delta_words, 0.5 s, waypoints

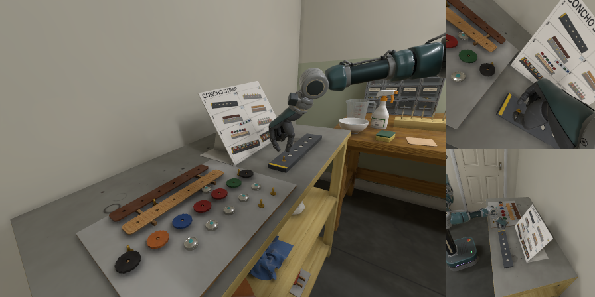R 178 275 643, 9 99 -9, -75 13 64, 7, tips 15 31 124, 16 63 125, 6 44 74, -10 40 66, -21 39 59. Base. Camera 352, -3 37 93, 100 9 0

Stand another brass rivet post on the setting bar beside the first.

R left 67 down 13 near 156 tipaway 5 tipleft 5 close 1t500500500i500499500m500500500r500500500l500500500
